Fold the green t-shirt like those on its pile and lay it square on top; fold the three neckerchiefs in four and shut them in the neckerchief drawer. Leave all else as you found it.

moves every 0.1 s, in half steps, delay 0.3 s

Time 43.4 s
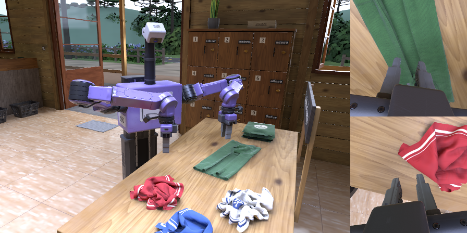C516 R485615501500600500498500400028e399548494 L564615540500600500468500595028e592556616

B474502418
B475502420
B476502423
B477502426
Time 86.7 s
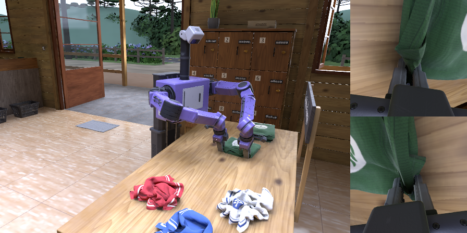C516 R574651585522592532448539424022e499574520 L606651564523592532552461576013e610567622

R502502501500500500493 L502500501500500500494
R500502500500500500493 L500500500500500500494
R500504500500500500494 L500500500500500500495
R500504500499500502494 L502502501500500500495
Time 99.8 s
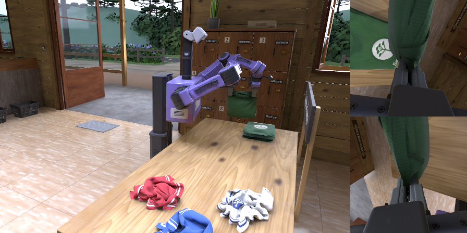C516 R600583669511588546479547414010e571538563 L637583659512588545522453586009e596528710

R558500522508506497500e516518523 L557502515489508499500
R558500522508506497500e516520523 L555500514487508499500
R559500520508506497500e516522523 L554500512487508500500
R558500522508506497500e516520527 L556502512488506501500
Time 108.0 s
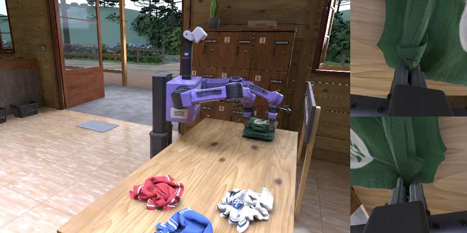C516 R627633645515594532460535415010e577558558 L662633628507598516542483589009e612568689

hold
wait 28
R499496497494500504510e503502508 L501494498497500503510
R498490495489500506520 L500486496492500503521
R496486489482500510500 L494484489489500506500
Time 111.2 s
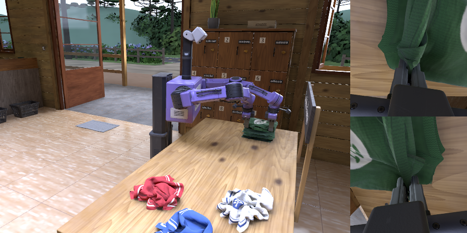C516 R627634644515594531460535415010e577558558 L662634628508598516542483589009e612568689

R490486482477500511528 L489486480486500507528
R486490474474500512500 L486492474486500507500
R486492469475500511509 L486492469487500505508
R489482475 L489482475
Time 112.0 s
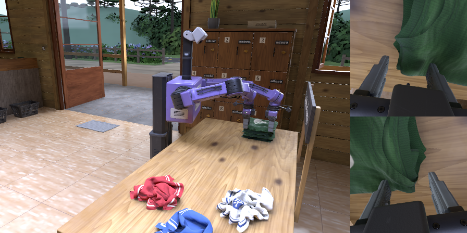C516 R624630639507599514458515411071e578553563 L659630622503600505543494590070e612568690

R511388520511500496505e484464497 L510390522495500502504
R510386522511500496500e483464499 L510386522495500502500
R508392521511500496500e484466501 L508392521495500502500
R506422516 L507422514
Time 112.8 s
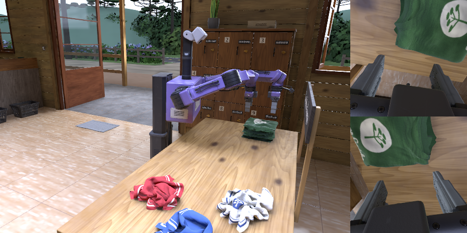C516 R626601644510597521458524412080e573543563 L661601627501600500543500590079e610555693

hold
hold
hold
R500502500
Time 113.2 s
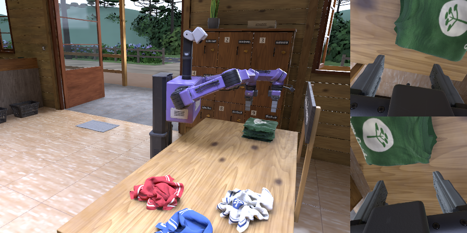C516 R626600644510597522458524412080e573542563 L662600627500600500543500590079e610554693

hold
R500502500
hold
L499500502
hold
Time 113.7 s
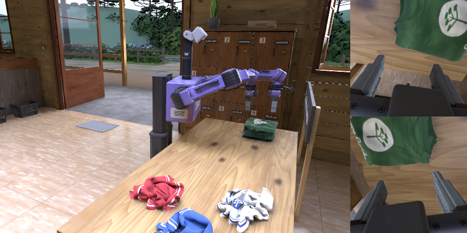C516 R626600644510597522458524412080e573542563 L662600627500600500543500590079e610554693

hold
R495504487500490496500 L491496511499486502500
R492508474498482490500 L483492523499470502497
R489510462497474488500 L476488533500458500500
R487510457495472487500 L473488536500452500500
R487510457495470487500e487514452 L472488538500452500500e493478549
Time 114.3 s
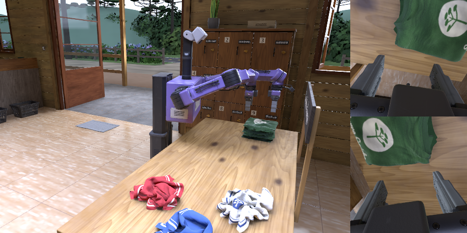C516 R626600643511597522461524411080e573543561 L661600628500600500540500592079e610553695

R487512457495470487500e487518452 L473488536499450502497e491480549
R489512457495470487500e485518451 L474488537499452502500e490480546
R488512455495470487500e484516453 L474488537501452503500e486476544
R487512457495470487500e481516454 L474488538502452501500e484476543
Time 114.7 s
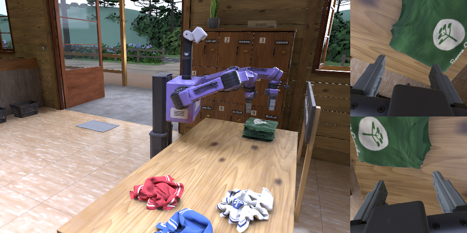C516 R624602636515597521477524406080e570544553 L657598634501600500515500599074e609549704

R487512457495470487500e481520454 L472488538502452501497
R487510457493470486500e481520456 L473488536500452500500
R489510457493470486500 L473486536500452500500
R487510457494470489500 L474488537500450500500
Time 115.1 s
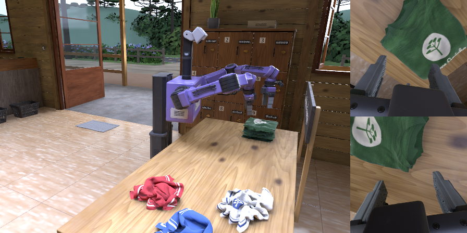C516 R622604630518596522493523403080e568546547 L653596639500600500491500600073e607547709

R487512457494472489500 L474488538499450502497
R487510457495472487500 L474488538501452503500
R489512457495472487500 L473488536499452502500
R489512457495470487500 L473488536502452501500
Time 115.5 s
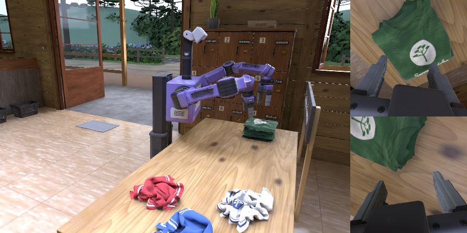C516 R620606623522595522511520403080e564550540 L649594645501600500464501593070e604542716

R487512457495470487500e469528457 L473488536500452500497e474484537
R487510457495470487500e466530458 L474488538500452500500
R487510457495470487500e466530460 L474488538500452500500
R489510457493470486500e465528462 L474486538502452501500
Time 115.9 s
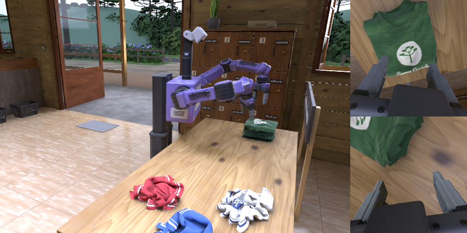C516 R618608616525594523528516405080e560553533 L645593651500600500440500580067e600538723

R488512459493470486500 L473488536501452503497
R486512458495472487500 L473488536501452503500
R487510457495472487500 L474488537500452500500
R487510457494470489500 L474488537500452500500
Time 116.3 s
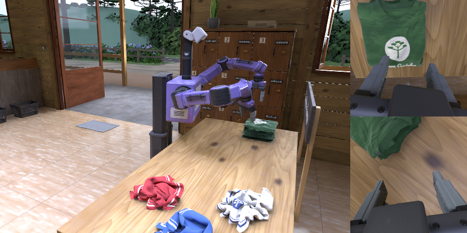C516 R616609609528593525545510411080e554558526 L641591657501600500421501561064e596536729

R488510459494472489500 L475488535500454500500
R491508472495480491500 L479492526500466500500
hold
R498502495
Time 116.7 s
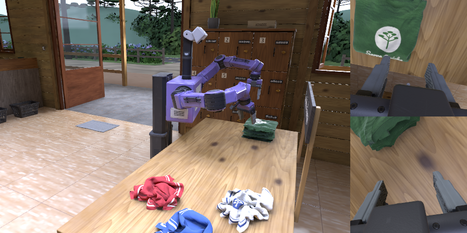C516 R614611602531591527559504419080e547562520 L637589663500600500407500538061e591533734

hold
hold
hold
L500498500 B497500500
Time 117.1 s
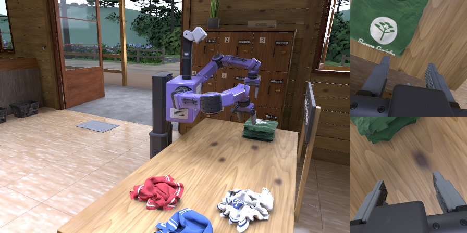C516 R613612599532591528566500425080e543563518 L634588666501600500403501523061e588532737

B490500500
B479500500
L495496502500500500500 B468500500
B457500500
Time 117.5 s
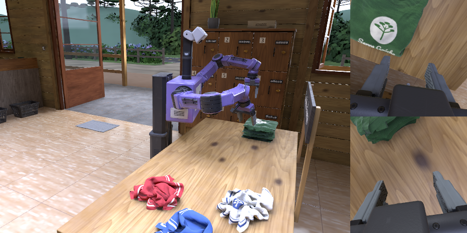C516 R613612599532591528566500425080e542563518 L634588667500600500403500524061e586531737

L493496501 B448500500
B441500500
B436500500
B433500499
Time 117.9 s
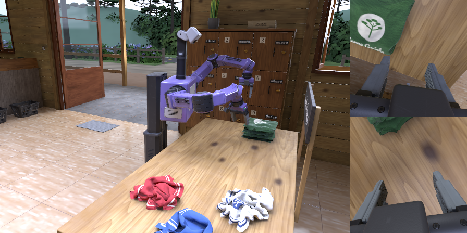C516 R601612602532591528566500425080e531563521 L622588670500600500403500524061e576531740

B432500499
B433500500
B435500500
B439500500
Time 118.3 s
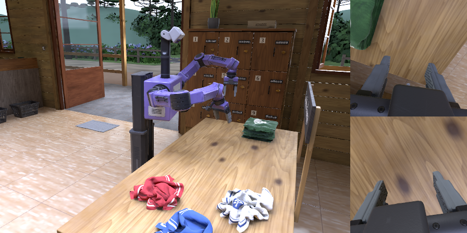C516 R571612609532591528566500425080e498563529 L593588677500600500403500524061e543531748

B446500500
B454500500
B464500500
B474500499
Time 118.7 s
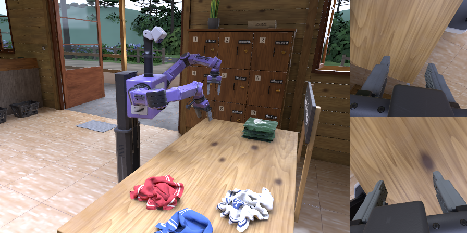C516 R548612615532591527566500425080e478563534 L569588683500600500403500524061e523531753

B486500500
B495500498
B500500493
B501500485
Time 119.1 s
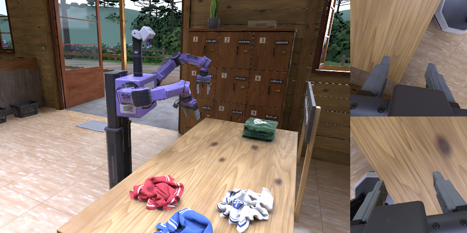C516 R532612619532591527566499425080e462563538 L553587687500600500403501524061e507531757

B501500476
R496498498 L496498498 B500500467
L497498497 B499500459
R499500497 B500500452
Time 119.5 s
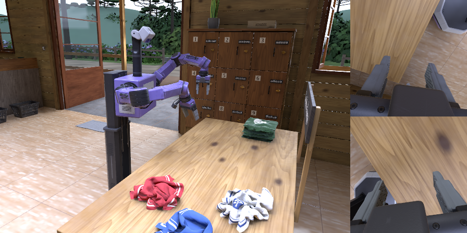C516 R530612617532591527564500423080e459563538 L553588684500600500403500526061e508531755

B500500446
B500500439
B500500433
L498500499 B500500428
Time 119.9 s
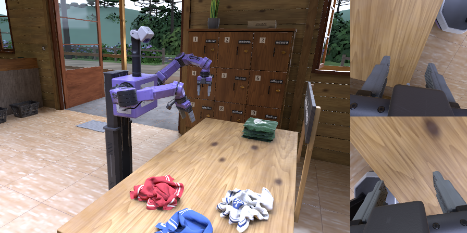C516 R524612606535591523555500417080e443563535 L554588670500600500407500536061e518531745

L499500497 B500500424
R498500499 B500500421
B500500418
B500500416
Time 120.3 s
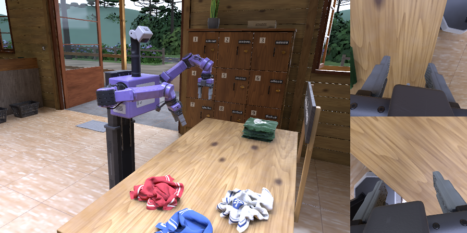C516 R508612586539591515535500407080e410563535 L552588641500600500417500556061e534531720

B500500415
B500500415
B500500416
B500500418
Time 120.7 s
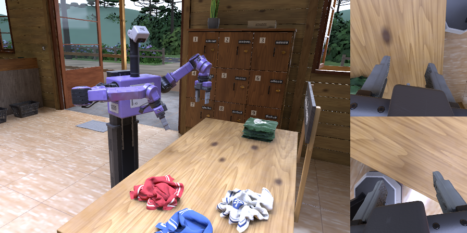C516 R486612568542591505512500401080e378564543 L542588612500600500433500574061e544531692

B500500421
B500500424
B500500428
B500500433
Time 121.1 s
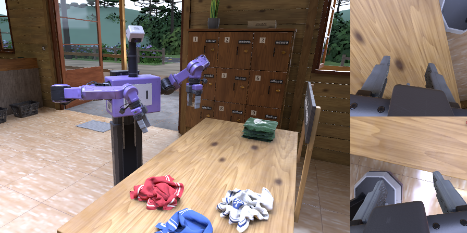C516 R460612557542591494487500401080e350564559 L525588585500600500453500588061e547531663

B500500439
B500500446
L501500503 B500500453
B500500461
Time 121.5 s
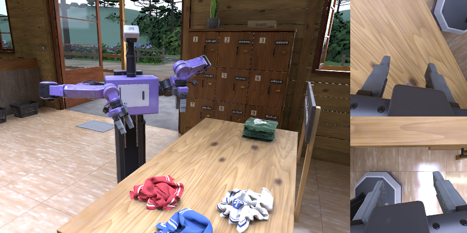C516 R439612553540591487469500405080e334564572 L508588569500600500471500596061e545531644

B500500468
R502500501 B500500477
L502500501 B500500485
R504500500 L504500502
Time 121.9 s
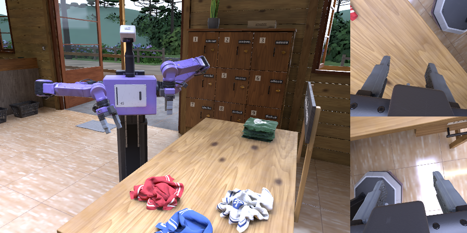C516 R422612552538591481456500410080e321564586 L493588558500600500485500599061e540531628

B508500498
B522500500
B538500501
B550500501
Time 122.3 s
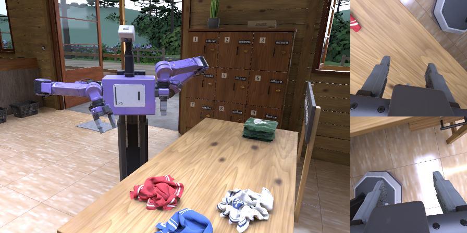C516 R417612553537591479451500413080e318563591 L488588555500600500490500599061e539531622

B555500501
B552500500
B542500500
B528500500
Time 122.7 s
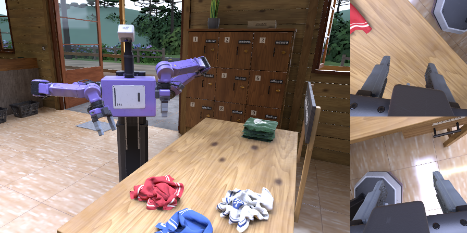C516 R419612536537591479451500413080e320563571 L490588539500600500489500599061e541531603

B512500501
B503500507
B503500517
B508500529
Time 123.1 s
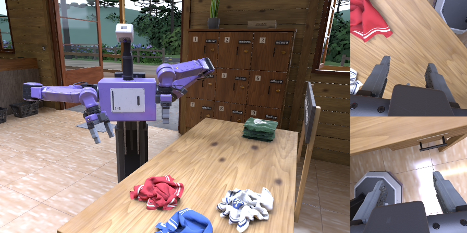C516 R421613520537591480451500413080e321563559 L491588522500600500489500599061e542531591

L504502495 B512501540
B515501550
R503500497500498500500 B517501558
R503498503 L503498503 B520501565
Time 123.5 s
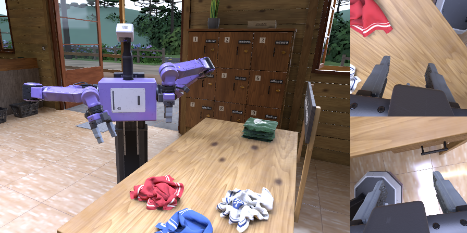C516 R427612518538591481457499410080e327563548 L498587525500600500484500599061e545531596

B522501572
B523502577
L503502499 B523502580
B524502580
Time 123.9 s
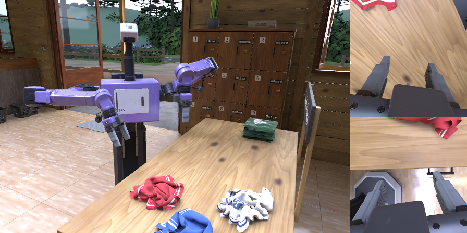C516 R450612512541591489474500403080e347563522 L518587531500600500466500594061e552531610

R501498503 B524502578
B523502577
B522502574
B521502569
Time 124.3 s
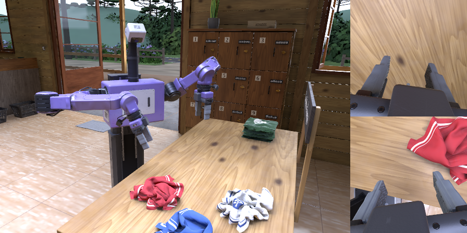C516 R477612509542591498495500400080e370563501 L540588543500600500448500585061e556531625

B519501562
B516501553
B513501544
R496498500 B510501535
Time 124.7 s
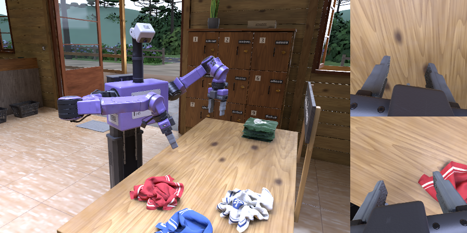C516 R508612514541591508519500402080e410563479 L561588562500600500428500570061e557531648

L498500499 B507501524
B504501513
R496500498 L497500497
L497498497
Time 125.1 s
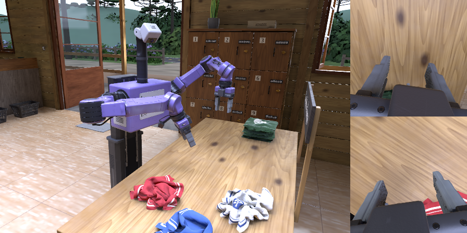C516 R523612520540591513531500405080e428563473 L570588573500600500420500561061e555531656

Le503506499
hold
hold
hold
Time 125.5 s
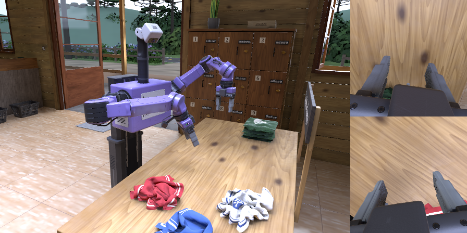C516 R524612520540591513532500405080e428564473 L570588574500600500420500560061e555531656

hold
R495500497500498500495 L495502496500500500496 B500500500
R479504484496488505500 L482512481500496500500
R460508468491476509495 L467524463500492500497
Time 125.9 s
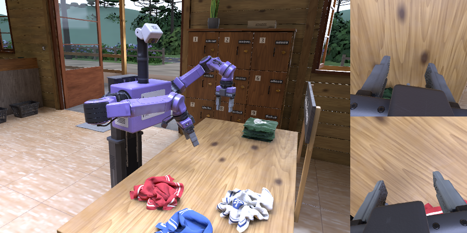C516 R524612520540591513532500405080e428564473 L571588574500600500420500560061e555532657

R445512453488466512500 L454532448500488500500
R436514447487462514495 L446536440500486500500
R433514445487460514500 L444538439500486500500
R433512445484460515495 L445538442500486500496e499492440
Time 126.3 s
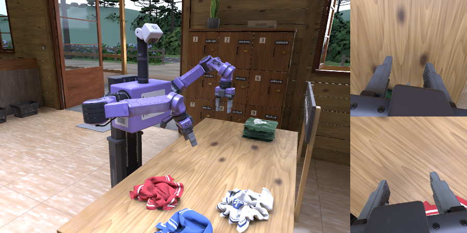C516 R521613517537592514539498408070e424564473 L567590571500600500418500558054e555531652

R434512448484458515500 L445540442500486500500e497496439
R435512446484458515495 L445538442500486500497e496496437
R435514446486460516500 L444538439498486499500
R434512443486460516495 L444538439497486501500
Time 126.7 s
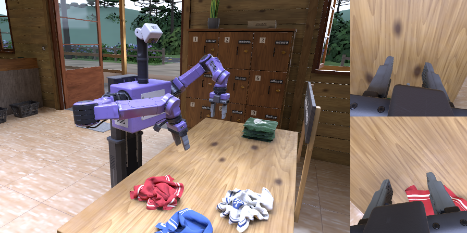C516 R511615509528595514556495418060e417565473 L560595562500600500414500552050e555529645

R434512443486460516500 L444538439497486501500
R434512443484460515495e459514508 L446538440499486502495
R436512444484460515500e459518508 L446538440500486500500
R436512444484460515495 L446540440500486500500
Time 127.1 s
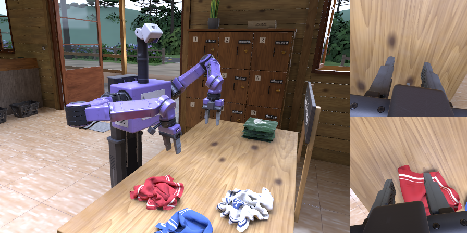C516 R499617500516598511576495435050e408567474 L549602551500600500410500544047e553528632

R434512443484460515500 L444540439500486500500
R436512444487460514500 L446538440498486499495e477512430
R440518448489460510500 L448540441498486499500
R447526452493458506495 L450542442497484501500
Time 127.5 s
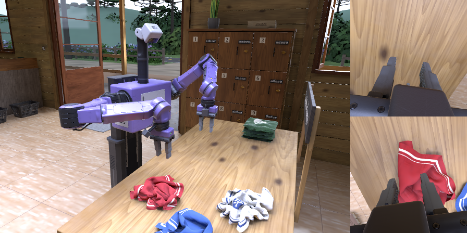C516 R490619492507600506588497452040e403569475 L542608543500600501407500538042e550528622

R451532453497456503500 L452546441499482502500
R453534454499456502500 L454548442499482502496
R454534457500456500500 L454548442500482500500
R454534457500456500496 L456548442498482499497
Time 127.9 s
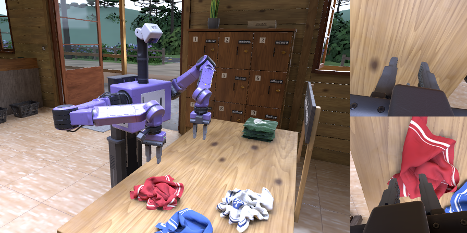C516 R480621483501600500596499473035e396572477 L533614533500600500405500530037e546530611

R454534457500456500500 L456548442498482499500e467534437
R454534457500456500500 L456548442498482499500e467540438
R455534455500456500500 L456548442500484500500
R454534457500456500495 L454548442500484500496
